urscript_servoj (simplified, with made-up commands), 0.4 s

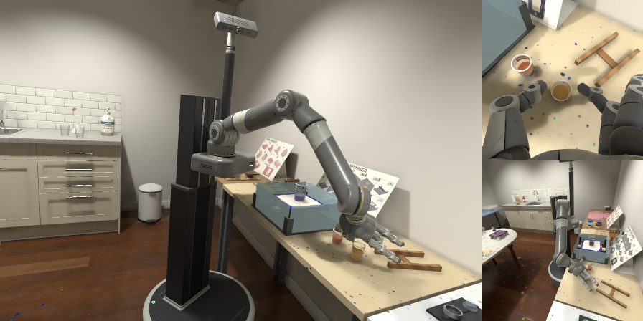R joints 13 61 -7 75 33 81 -69, 710 -4 78, 8 70 -71, 100 -9 2, 58, tips 0 -42 176, 30 122 160, 0 39 178, -30 125 157. Torso joints 812. Base. Camera 797 -1028 516, -51 83 -20, 84 54 10
servoj([0.2308, 1.0680, -0.1212, 1.3150, 0.5703, 1.4061, -1.2005])
rq_move(158)
set_thumb([0.000, -0.042, 0.176])
set_index([0.030, 0.122, 0.160])
set_middle([0.000, 0.039, 0.178])
set_ring([-0.030, 0.125, 0.157])
set_torso([0.812])
set_base([0.000, 0.000, 0.0000])

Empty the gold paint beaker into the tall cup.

servoj([0.2404, 1.1212, -0.1102, 1.2909, 0.5871, 1.3786, -1.2146])
set_index([0.030, 0.126, 0.156])
set_middle([0.000, 0.040, 0.178])
set_base([0.000, 0.000, -0.0001])
